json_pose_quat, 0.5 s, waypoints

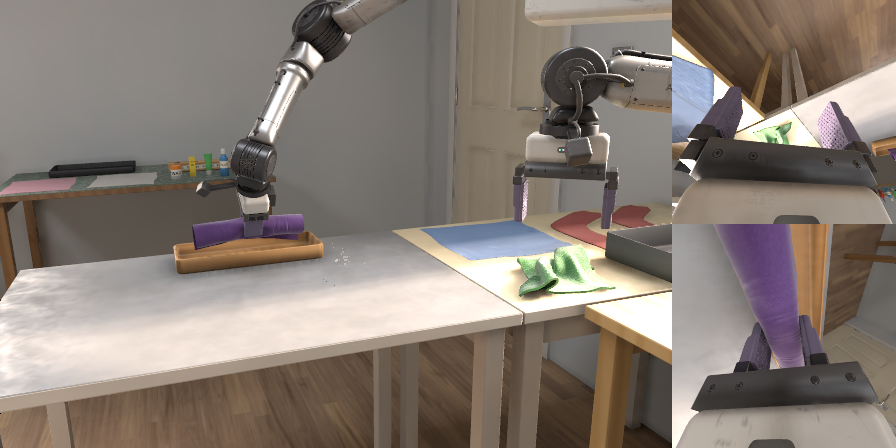R 138 -697 98, -37 -34 -87, -63 -60 50, 37. L 377 -45 226, 0 0 -100, 0 -100 0, 94. Base. Camera 1174 11 409, -87 -42 -25, -43 90 -2
{"right": {"position": [0.138, -0.697, 0.098], "rotation": [0.237, 0.887, -0.382, -0.105], "gripper": 0.037}, "left": {"position": [0.377, -0.045, 0.226], "rotation": [0.000, -1.000, 0.000, 0.000], "gripper": 0.094}, "base": [0.000, 0.000, 0.000]}

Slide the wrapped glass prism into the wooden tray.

{"right": {"position": [0.119, -0.720, 0.062], "rotation": [0.238, 0.887, -0.382, -0.105], "gripper": 0.030}}
